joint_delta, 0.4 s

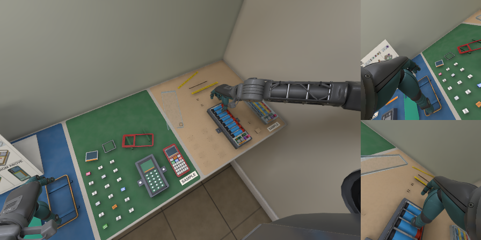R joints 15 75 -50 112 27 -40 58, 458 -372 874, 0 0 -100, 100 0 0, 49, tips 15 3 123, 15 90 126, 6 43 74, -10 40 66. L joints -31 46 9 142 26 -71 32, 368 312 980, 0 1 -100, -100 0 0, 96, tips 15 12 123, 21 -106 124, 4 -106 125, -13 -107 122. Torso joints 452. Base. Camera 184 50 1499, 39 -30 -87, -51 -86 7

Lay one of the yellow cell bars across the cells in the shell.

R557457480451533489451477t502518483i501485482m500500500r500500500 L501500500500501499500500 B500500500
